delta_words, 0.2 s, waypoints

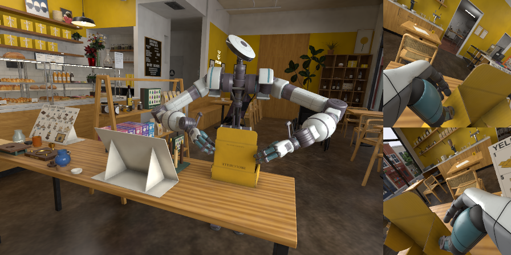R 131 356 1169, 81 50 -32, -36 -1 -93, 34, tips 21 31 153, 30 85 154, 6 86 154. L 350 357 1077, -81 50 30, 35 0 94, 25, tips 21 -37 152, 30 -82 154, 5 -82 154. Base. Camera 530, 1 21 98, 100 -4 0

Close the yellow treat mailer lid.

R left 9 down 1 away 4 tipaway 0 open 2t500498500i500502500m500501500 L right 9 up 1 near 3 open 12t500508500i500495500m500497500 B500500500
